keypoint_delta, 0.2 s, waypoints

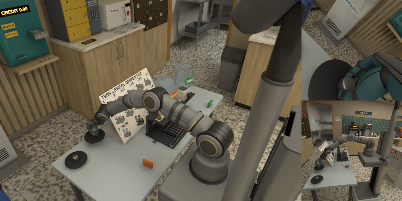R -321 817 859, 0 100 0, -81 0 58, 20, tips 13 22 104, 18 55 105, 4 54 105. Base. Camera 887, -1 57 82, 100 1 0

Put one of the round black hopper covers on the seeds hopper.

R500489500487500508512500491t502520493i499486495m500494497 B501501500
